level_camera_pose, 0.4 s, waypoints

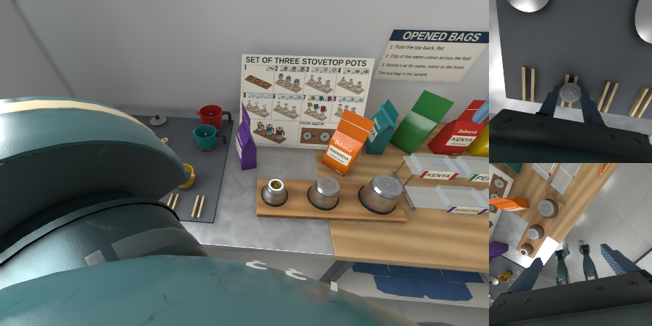R 355 161 199, 0 100 0, 71 0 -71, 110. L -429 504 350, 0 100 2, 99 0 -13, 40. Base. Head 45 47. Camera 537, 0 73 68, 100 0 0
R589540300500600500571500429110 L393626338500600502599500487040 B500500500 E500500

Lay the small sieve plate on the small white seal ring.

L429613348501600502598499482035
